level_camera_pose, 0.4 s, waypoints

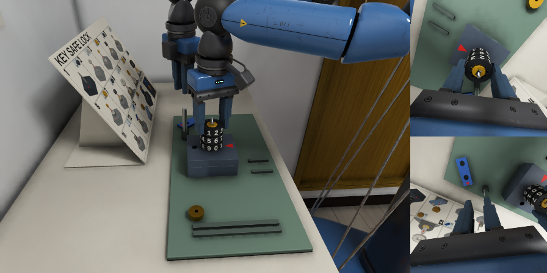R -51 273 637, 0 100 0, 67 0 -74, 22. L 18 306 509, -1 100 0, -91 0 -42, 49. Base. Camera 426, 1 55 83, 100 -1 0
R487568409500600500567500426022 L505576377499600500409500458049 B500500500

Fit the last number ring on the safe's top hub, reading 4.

R487568409500600500566500425022 L505577377499600500410500457064
